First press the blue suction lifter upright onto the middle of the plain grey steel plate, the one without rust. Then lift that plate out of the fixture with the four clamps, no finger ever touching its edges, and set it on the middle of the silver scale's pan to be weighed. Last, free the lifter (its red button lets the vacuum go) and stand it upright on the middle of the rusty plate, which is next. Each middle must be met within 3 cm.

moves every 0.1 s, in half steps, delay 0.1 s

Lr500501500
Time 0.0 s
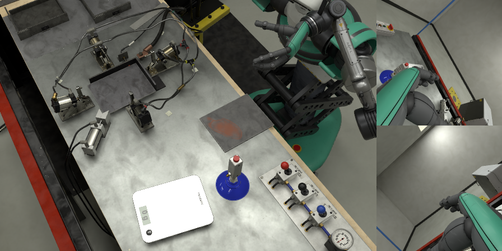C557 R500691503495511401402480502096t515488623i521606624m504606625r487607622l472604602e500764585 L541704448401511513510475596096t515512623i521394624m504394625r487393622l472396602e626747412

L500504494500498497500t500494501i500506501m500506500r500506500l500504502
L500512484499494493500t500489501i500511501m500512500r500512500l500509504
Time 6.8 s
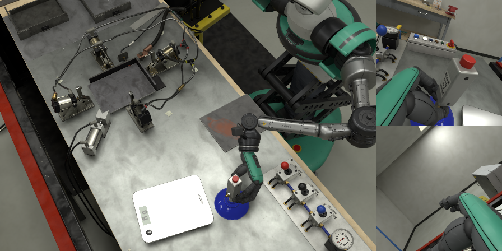C557 R500691503495511401402480502096t515488623i521606624m504606625r487607622l472604602e500764585 L526785373441560446432500573014t515471625i521445626m504439625r488446622l472444610e621755412

Lt502477492i499509496m500506498r500504498
L500488500i499508497r501505498
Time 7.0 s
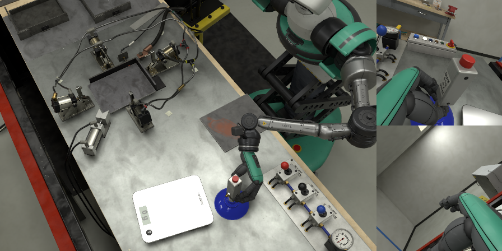C557 R500691503495511401402480502096t515488623i521606624m504606625r487607622l472604602e500764585 L526785373441560446432500573010t515469624i521447625m504441625r487446622l472446610e621755412

L500470500m501506498
L495442507500502500500r501505498
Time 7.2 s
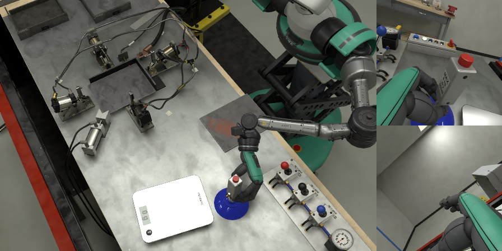C557 R500691502495511401402480502096t515488623i521606624m504606625r487607622l472604602e500764585 L525784373442560446432500573009t516468624i520447625m503441625r487447622l472446610e620755412

L489420518500506500500e495470504
L476412536498514501500m500506497e491466505
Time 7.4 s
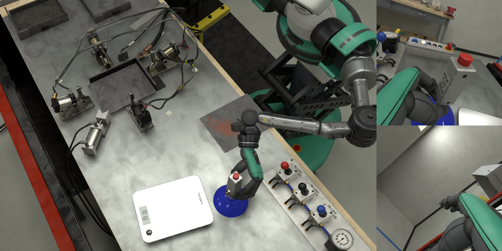C557 R500691502495511401402480502096t515488623i521606624m504606625r487607622l472604602e500764585 L524778374441561447433500574009t516468624i520447625m504441625r488447622l472446610e620754412

L462416554498520501500e482468507
L449430567500526500500e475474508
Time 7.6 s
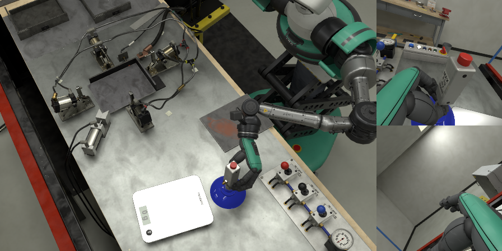C557 R500690503495511401402480502096t515488623i521606624m504606625r487607622l472604602e500764585 L522769378438560450437500578009t516468624i520447625m504441625r488448622l472446610e619750412

L442434571500528500500
L440444575500530500500
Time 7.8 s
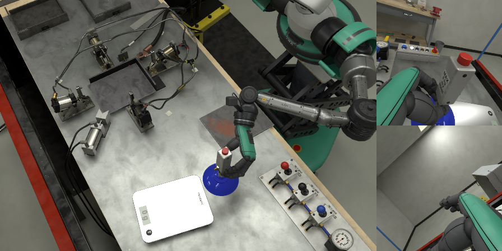C557 R500691503495511401402480502096t515488623i521606624m504606625r487607622l472604602e500764585 L516762385434560456445500583009t516468624i520447625m504441625r488448622l472446610e617747413

L439448576498530501500
L437460580498530501500t500479493e465480514
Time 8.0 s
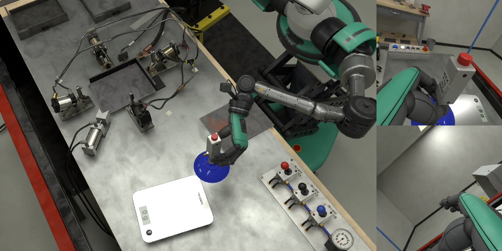C557 R500691502495511401402480502096t515488623i521606624m504606625r487607622l472604602e500764585 L509757393430561463453500589009t516468624i520447625m504441625r488448622l472446610e613745414

L435470581500530503500e462480517
L432480584501530502500e457488518
